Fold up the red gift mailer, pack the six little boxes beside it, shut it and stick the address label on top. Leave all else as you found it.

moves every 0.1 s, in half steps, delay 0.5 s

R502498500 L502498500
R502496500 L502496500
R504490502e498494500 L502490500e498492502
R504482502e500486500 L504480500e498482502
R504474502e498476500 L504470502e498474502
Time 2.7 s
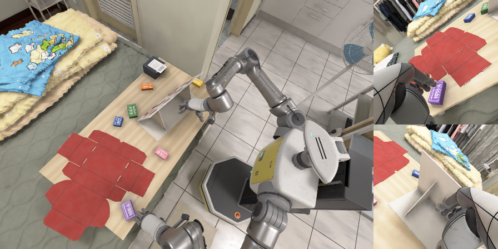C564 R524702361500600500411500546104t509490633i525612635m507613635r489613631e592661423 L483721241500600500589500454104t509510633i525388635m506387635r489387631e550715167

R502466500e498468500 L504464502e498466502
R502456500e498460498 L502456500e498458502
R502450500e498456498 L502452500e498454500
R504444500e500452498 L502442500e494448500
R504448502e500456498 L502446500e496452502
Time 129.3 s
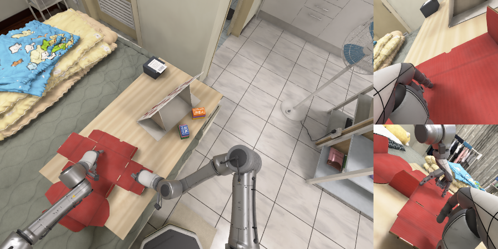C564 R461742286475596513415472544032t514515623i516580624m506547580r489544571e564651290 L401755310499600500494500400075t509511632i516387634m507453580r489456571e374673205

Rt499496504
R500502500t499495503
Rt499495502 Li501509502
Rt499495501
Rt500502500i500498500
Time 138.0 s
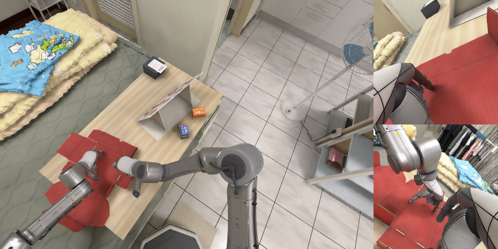C564 R447717293490599505410489542039t513513629i517590632m506547594r489541579e546617280 L401754310499600501494501400072t509510632i516391635m507453580r489456571e374674205

Rr501507499
R504498496500500502500t501505501i500501500m500497500r500500499
R523492485498498514500t501508501i500497500m500492500r500494500
R541490471497498524500t502510500i500493499m500489500r500489500
R557498464497498534500t502510500i500491500m500489500r500489500
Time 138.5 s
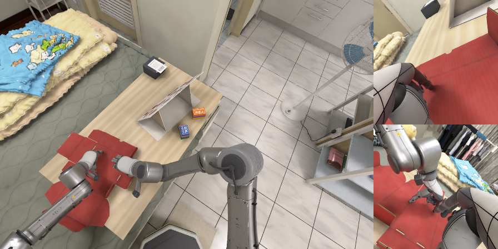C564 R447717293490599505410489542104t509490633i524610636m506610635r488607632e546617280 L401754310499600501494501400072t509510632i516391635m507453580r489456571e374674205

R553504466497496534500t502510500i500491499m500489500r500489500
R533506481t502510500i500490500m500489500r500490500
R510502492t502511500i500489500m500489500r500490500
R496500496498500502500t502511500i501489500m500489500r500489500
Rt502511500i500489500m500489500r500489500
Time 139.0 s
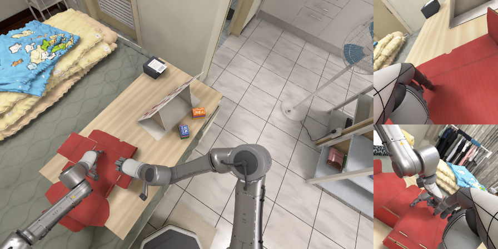C564 R454716287476597503412477542084t511501634i524602635m506601635r488600631e563628284 L401754310499600501494501400072t509510632i516391635m507453580r489456571e374674205

Rt502510500i500490500m500490500r500490500
Rt501508500i500495500m500495500r500495500
R500500500t500502500i500495500m500497500r500497500 Li502511502
R498500500t500502500i500496500
Rt500504499m500498499
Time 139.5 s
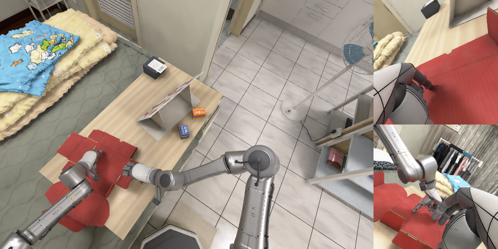C564 R457716285467594502414469541051t513517634i525586635m506583635r489583631e574638286 L401754310499600501494501400072t509510632i516391635m507453580r489456571e374674205

R498498500t500499500i500499500m500499500
Rt500499500
Rt500507499i500495499m500498500
Rt500501500i500499500m500500501
Rt500505500i500497500m500498500
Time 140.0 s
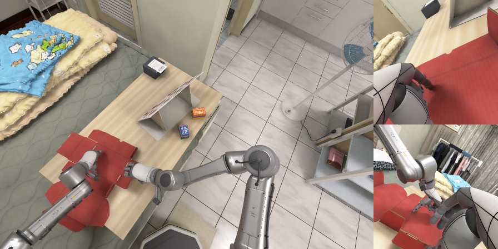C564 R457717285467594502414469541035t514525634i525577635m506577635r489577631e574638286 L401754310499600501494501400072t509510632i517391635m507453580r489456571e374674205

Rt499497501i500502500m500501500 Li501511503
R498502500i500500501m500498500r500499500
R492524504500500496500t500501500i500497500m500496500r500495500
R484552507498500494500t501504500i500495500m500495500r500495500e463522515
R486570508498500494500i500494500m500495500r500495500
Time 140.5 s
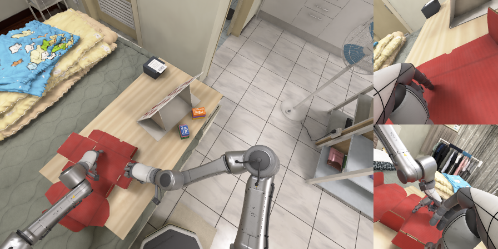C564 R457716285467594502414469541030t515528634i525574635m506575635r489577631e574638286 L401754310499600501494501400072t509510632i517391635m507453580r489456571e374674205

R492574502t501504500i500495500m500495500r500495500
R498552500t501503500i500495500m500495500r500495500
R500522500t500503500i500494500m500495500r500495500
Rt501503500i500495500m500495500r500495500
Rt501503500i500494500m500495500r500495500 L500516494i501510502
Rt501504501i500494500m500495500r500495500 L500480494
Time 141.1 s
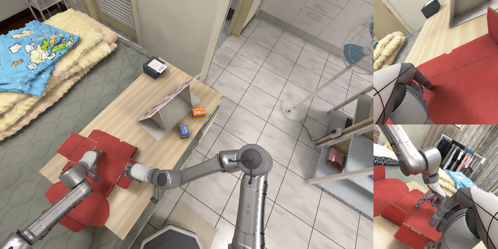C564 R455727286470596501413473541023t515530634i525569636m506569635r489571631e568646289 L401754310500600501494501400072t509510632i517391635m507453580r489456571e374674205

Ri500494500m500495500r500495500 L500432494
R500500498t501505500i500495500m500495500r500495500 L500386496t500500501i500504501e494420492
Rt501506500m500496500r500494500 L502368494t499503500i499491498
Rt501506500 L501372484500504500500t499504500i499488497
Rt501505498i499495498m500498499r500496500 L497384470500508498500i499490497
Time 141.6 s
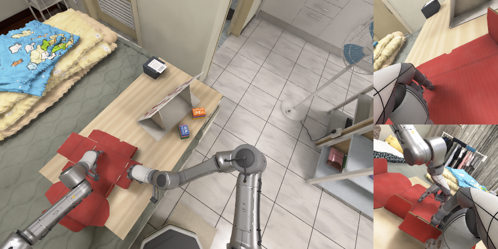C564 R455732286470595501413473541010t516535634i525561636m506561636r489563631e568649289 L401754310499600501494501400071t509509632i517392635m507453580r489456571e373673205

Rt502520492i497487494m500494496r500495498 L486416435502518498500e466442437
Rt504533484i495480491m499490494r500494497 L477450401506526498500e451458408
Rt505538480i495479489m499489494r500494497 L470476379508532496500
Rt505538480i494479490 L470486371506534496500
Rt505538480 L472488373506536496500
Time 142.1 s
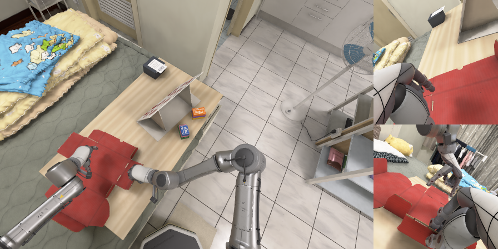C564 R455732286470595501413473541001t517540635i525556636m506557636r489556632e568649289 L401727308500600501493501400072t509510633i517391635m507453580r489456571e370654199

Rt505538480 L474490375506536496500
Rt505538480i493479489 L474490375506534496500
Rt505538480 L474488377506534496500
Rt504538480 L483490413504524496500
Rt504538480
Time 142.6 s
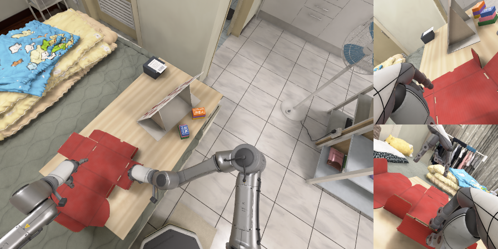C564 R455732286470596501413473541000t517541634i526554636m506555635r488554631e568649289 L394717283502600507469508405074t509510633i516388634m507453580r489456571e357646171

Rt504538480 L502498494
Rt504538480i493478489 L504500500
Rt504538480
Rt504538480
R502498496t504538480
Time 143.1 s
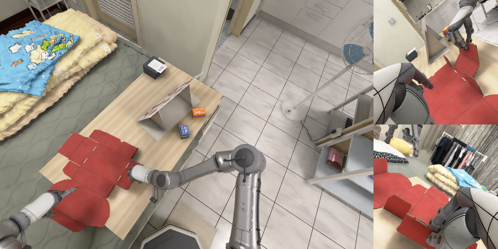C564 R455732286470595501413473541000t517541634i526554635m506554635r488554631e568649289 L389714257507599513446515417074t509510633i516388634m507453580r489456571e354644148

R504498496t504538480 L504496496
Rt504538480
R504498498t504538480
Rt504538480
Rt504538480
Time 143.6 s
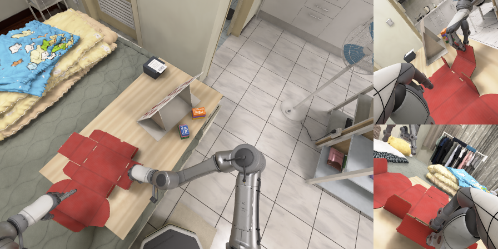C564 R455732286470596501413473541000t517541634i526554636m506555635r488554631e568649289 L389715257507599512446514417074t509510633i516388634m507453580r489456571e354644148

Rt504538480
Rt504538480 Lt500497501i500503501
R508498502500496500500t504538480 Lt501493501i500509502
R516498509500490500500t504538480 Lt501491501i500512501
R527498517500484500500t504538480i493477488m500491495 Lt502490500i500512500
R537498523500480500500t504538480 Lt501491500i500510498
R547498532500474500500t504538480 Lt502491498i500510494
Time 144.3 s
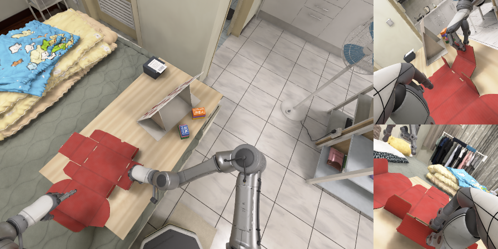C564 R455732286470596501413473541000t517541634i526554636m506554635r488554631e568649289 L389714256507599512446514417074t509510633i516388634m507453580r489456571e354644147

R553498540500468500500t503538480 Lt502490495i500510492
R555498544500464500500t503538480 Lt502490491i500510490
R552498546500464500500t503538480 Lt503490490i500504495
R548500548500464500500t503538480 Lt501495495i500504497
R542500548500464500500t503538480 Lt501497497
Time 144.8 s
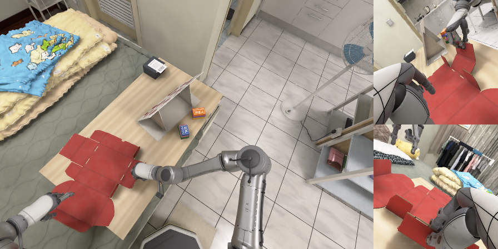C564 R461732289471596497409473530000t517541634i525554636m506554635r488553631e578651287 L389714256507599512446514417051t511496634i516406634m507453580r489456571e354644147

R536498547500462500500t503538480
R532498545498462498500t503538480m500492496 Lt500498499i500501500
R528498545498464498500t503538480 Lt500497500
R523498543500464500500t503538480m499492496 Lt500498501i501504499
R519498539500468500500t503538480 Lt500501500i500501500
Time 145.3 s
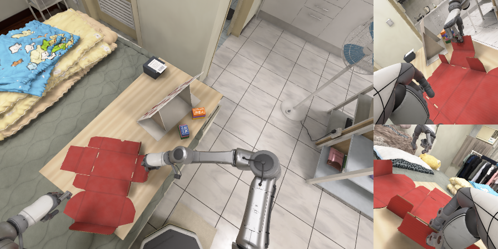C564 R474732301473596489404473501000t517541634i525554636m506554635r488553631e587658285 L389714256507599512446514417031t514482624i516418624m507453580r489456571e354644147

R513498532500472498500t503538480
R509498524500478498500t503538480 Lt500500499i499498500
R505498516502484498500t503538480 Lt500498499i500499500
R504498508502490500500t503538480i493476487
Rt503538480
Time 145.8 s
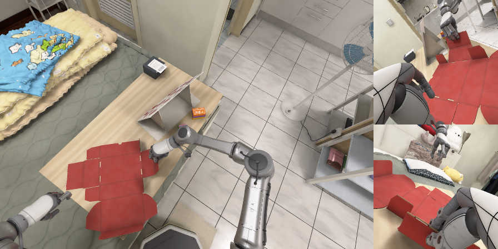C564 R482732313478595480409472468000t517541634i525554636m506554635r488553631e580661288 L389714256507599512446514417027t515480623i517422623m507453580r489456571e354644147

Rt503538480
R502500498500500498500t503538480
Rt503538480
Rt503538480
R500498498t503538480
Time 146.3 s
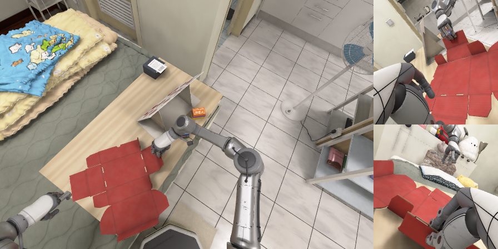C564 R483732317481596477414473457000t517541634i525554636m506554635r488553631e574663290 L389714256507599512446514417027t515479622i517420624m507453580r489456571e354644147

Rt503538480
R500498500t503538480 L502498500
R500500500t503538480
Rt502538480
Rt502538480
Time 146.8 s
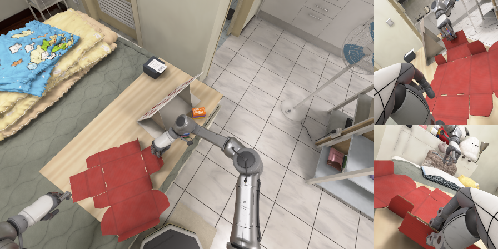C564 R483732317482596477414473457000t517541634i525554636m506554635r488553631e574663290 L389714256507599512446514417027t515479622i517420624m507453580r489456571e354644147

Rt502538480
Rt502538480
R502498496500498500500t502538480r501497499
R502498492500496500500t502538480
R502498490500494500500t502538480
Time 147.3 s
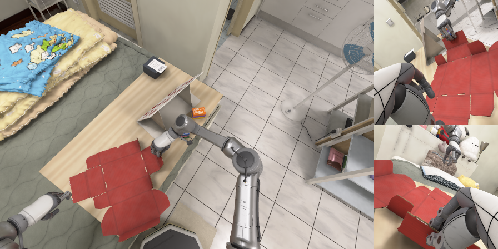C564 R483732318482596477414473457000t517541634i525554636m506554635r488553631e574663290 L389714257507599512446514417027t515479622i517420624m507453580r489456571e354644148

R504498488500494500500t502538480i493475487
R504498488500494500500t502538480
R504498488500494500500t502538480
R502498490500494500500t502538480
Rt502537480
Rt502537480
R502498498t502537480
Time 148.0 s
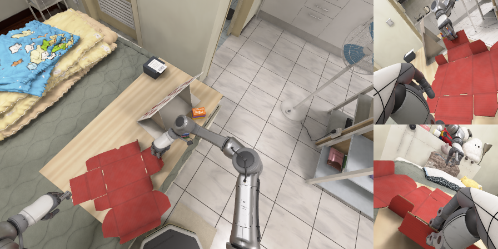C564 R484732316483596476415473454000t517541634i525555636m506554635r489553631e574663290 L389714257507599512446514417027t515479622i517420624m507453580r489456571e354644148

Rt502537480
Rt502537480
Rt502537480
Rt501533484i494477488m500493497 L500500500
Rt500516494i497489496m500497499r500499499 L499508524502502500500
R502496498t500499500i500501500m499500500r500501500 L496522558506506498500e500522564
R500496498m500501500 L495532584508506498500
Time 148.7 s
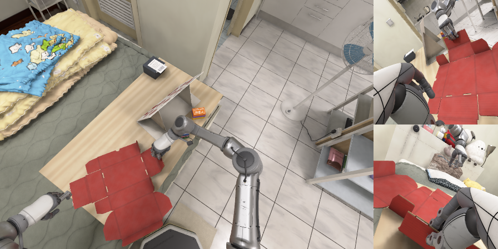C564 R484732314483596476417473452000t517541634i525555636m506554635r489553631e573663290 L389714257507599512446514417027t515479622i517420624m507453580r489456571e354644148

R500494500r500501500 L495534592508506498500
R502470498t500501500i500501500m500501500r500501500 L495532590508506498500
R500438496t500499500i500502500m500502500r500502500 L493530588510506498500
R477428485504508494500t499496499i500506499m500507499r500507500 L493532586510506498500e519556585
R441446472509518484500t499492499i499512499m500511500r500508500 L493534586510506498500e525558583
R409470463513526474500t499491499i500513499m500513500r500514500 L493534590510506498500e529564585
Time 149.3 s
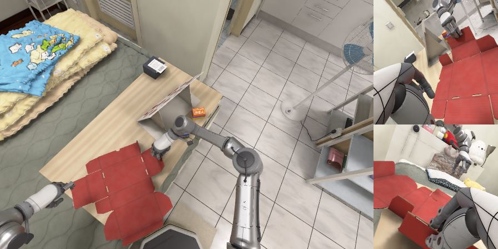C564 R484732315484596476417473452001t517539634i525556636m506555635r489554631e573662290 L388720272509598515443518420027t515479622i517420624m507453580r489456571e354650162

R389488456515530471500t498490500i500512500m500512501r500513500 L493534588510504498500e537572585
R384506452513526474500t498489500i500510500m501511500r500514501 L496524562
R386518454509518482500t498490500r499510501 L499510526504500500500
R392528454506510492500t499493500
R395534456504504498500
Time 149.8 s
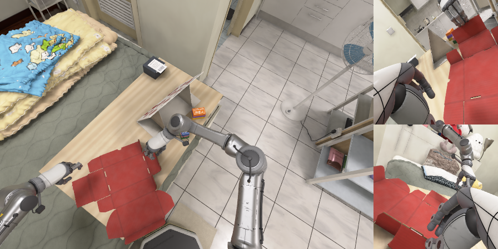C564 R474719311491598482410485460019t515531634i525567635m506566635r489563631e570650289 L386729295513597522439525425027t515479622i517420624m507453580r489456571e359665182

R425530469 L502496500
R464516487t500502500
Rt501504500
Rt501505500
Rt501505500
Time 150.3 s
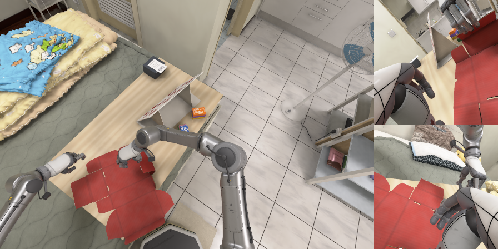C564 R443726299504599489404501473044t513517634i525577635m507577635r488578632e544644290 L386732303514596524438528427027t515479622i517420624m507453580r489456571e363671189

hold
Ri500501500
R502498498t499496501i500507502m500504501r500497499 L502498498
Rt497484502i501519503m500514502r500482490
Rt496474501i501525502m500525502r500468470
